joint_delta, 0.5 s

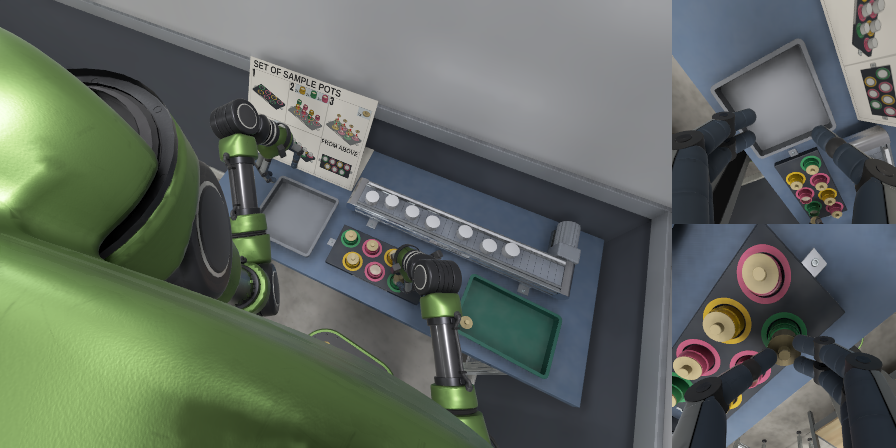R joints -35 -10 104 15 -57 156, 383 18 73, 0 -1 -100, -57 -82 0, 15, tips 0 -15 144, 12 17 146, -12 16 146. L joints 40 1 115 36 -96 125, 426 431 202, 0 0 -100, 91 -42 0, 53, tips 0 35 145, 12 -34 147, -12 -35 146. Torso joints 824. Base. Camera 84 35 928, 36 23 -91, 55 -84 0

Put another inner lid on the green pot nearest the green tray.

R501501478505521492486t500508497i500493498m500493498 L500500500500500500501t500500500i500499500m500499500 B500500500
